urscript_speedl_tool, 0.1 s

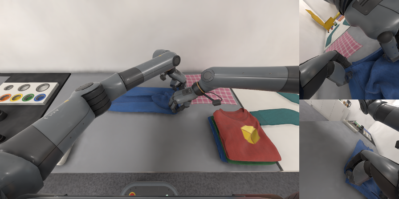R 141 497 349, -6 100 0, -100 -6 -1, 0, tips 18 45 119, 25 60 123, 6 59 123, -14 58 121. L 153 497 494, -4 100 4, -100 -4 0, 0, tips 18 -45 119, 25 -62 124, 6 -61 123, -14 -59 121. Base. Head 0 50. Camera 1293, 0 76 64, 100 0 0

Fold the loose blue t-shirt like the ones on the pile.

speedl(in_tool([-0.001, 0.011, 0.000, 0.00, 0.00, 0.00]), a=5) # right
rq_move(255) # right
set_thumb([0.004, 0.017, -0.014]) # right
set_index([0.000, -0.011, -0.010]) # right
set_middle([0.000, 0.000, 0.000]) # right
set_ring([0.000, 0.000, 0.000]) # right
speedl(in_tool([-0.004, 0.006, 0.005, 0.00, 0.00, 0.00]), a=5) # left
rq_move(255) # left
set_thumb([0.000, -0.012, -0.005]) # left
set_index([0.000, 0.000, 0.000]) # left
set_middle([0.000, 0.010, -0.002]) # left
set_ring([0.000, 0.000, 0.000]) # left
set_base([0.000, 0.000, 0.00])
set_head([0.00, 0.00])
